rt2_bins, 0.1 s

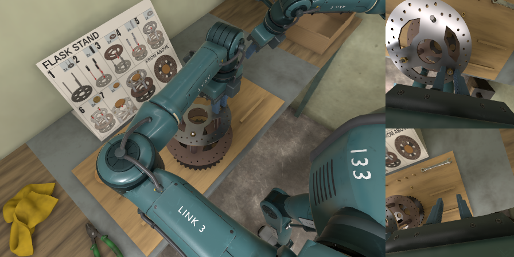R 460 -272 213, 37 -3 -93, -10 -99 -1, 32. L 414 -54 195, -1 0 -100, 2 -100 0, 21. Base. Camera 186 280 724, 38 -37 -85, -74 -67 -3

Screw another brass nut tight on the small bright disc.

0 128 128 128 128 128 128 180 128 128 128 128 127 170 207 128 128 128
